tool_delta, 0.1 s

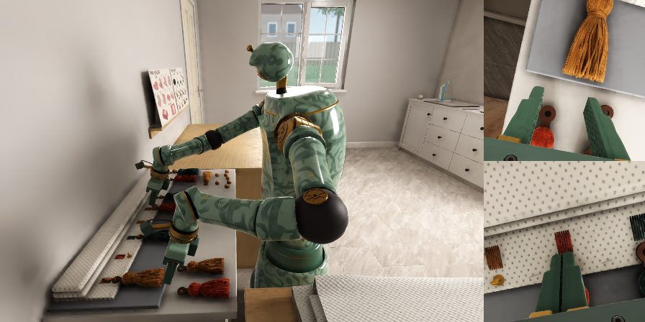R -366 514 844, -35 94 -1, -3 -1 100, 0. L -191 501 480, -34 94 -2, -4 0 100, 43. Base. Camera 1350, 0 37 93, 100 1 0

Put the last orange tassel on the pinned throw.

R498501498500499500505 L484497497500499500500
